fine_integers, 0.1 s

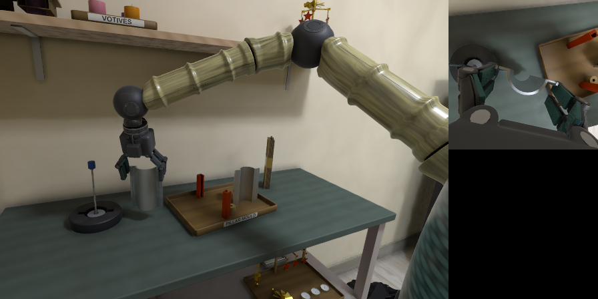R 852 -12 164, 19 -23 -95, -75 -66 1, 99. Base. Camera 205 369 453, 63 -73 -27, -74 -67 5
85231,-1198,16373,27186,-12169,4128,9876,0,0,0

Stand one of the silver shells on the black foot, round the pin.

87619,3738,16373,28069,-10637,4308,8797,25,0,1
